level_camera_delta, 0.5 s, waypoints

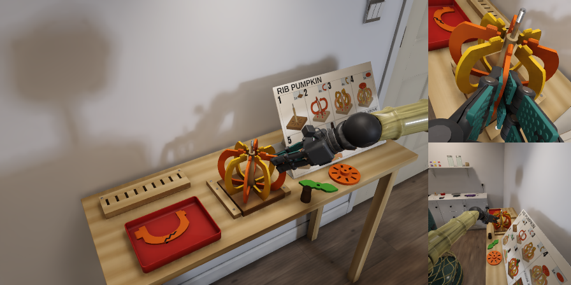R 169 596 742, -78 59 21, 26 0 96, 6. Camera 730, -2 58 82, 100 3 0

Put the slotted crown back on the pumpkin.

R499501500500500500522
